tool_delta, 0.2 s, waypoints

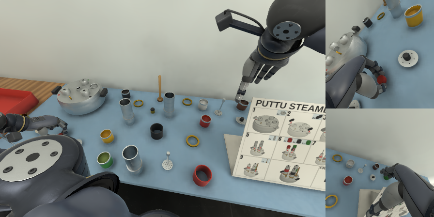R 234 228 314, 0 100 0, 57 0 82, 96, tips 15 -12 123, 21 106 124, 4 106 125, -13 107 122, -28 104 102. L -470 513 339, 0 100 -1, -56 -1 -83, 18, tips 15 -30 124, 24 -63 125, 6 -64 125, -10 -40 64, -21 -39 58. Base. Head 35 45. Camera 535, 0 71 71, 100 0 0

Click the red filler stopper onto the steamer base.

R500500500 L501499494500500500485t503474490i498514495m499512495r500500497l501500498 B500500500
